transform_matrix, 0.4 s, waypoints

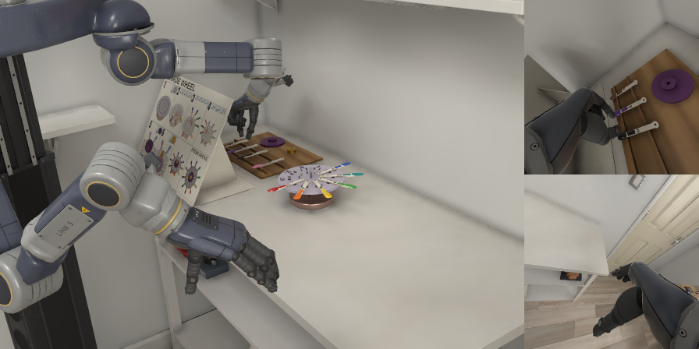R 568 -68 1009, 1 13 -99, 77 63 9, 96, tips 15 -12 123, 21 106 124, 4 106 125, -13 107 122, -28 104 102. L -24 698 884, -3 -16 -99, 98 -20 1, 7, tips 15 -31 125, 15 -62 125, 6 -44 74, -10 -40 66, -22 -39 59. Base. Camera 1067 -600 1496, -57 71 -41, 80 60 -7
right matrix: -0.638 0.770 0.008 0.568 0.764 0.632 0.126 -0.068 0.092 0.087 -0.992 1.009; gripper: 0.096; thumb: 0.015 -0.012 0.123; index: 0.021 0.106 0.124; middle: 0.004 0.106 0.125; ring: -0.013 0.107 0.122; little: -0.028 0.104 0.102
left matrix: 0.195 0.980 -0.027 -0.024 0.967 -0.197 -0.165 0.698 -0.167 0.006 -0.986 0.884; gripper: 0.007; thumb: 0.015 -0.031 0.125; index: 0.015 -0.062 0.125; middle: 0.006 -0.044 0.074; ring: -0.010 -0.040 0.066; little: -0.022 -0.039 0.059
base: 0.000 0.000 0.000

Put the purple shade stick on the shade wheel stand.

right matrix: -0.638 0.770 0.009 0.568 0.764 0.632 0.127 -0.069 0.092 0.088 -0.992 1.009
left matrix: 0.384 0.921 -0.069 -0.066 0.906 -0.391 -0.161 0.707 -0.175 -0.001 -0.985 0.856; thumb: 0.016 -0.031 0.124; index: 0.015 -0.062 0.126; middle: 0.006 -0.043 0.073; little: -0.021 -0.039 0.060
base: 0.000 0.000 -0.001
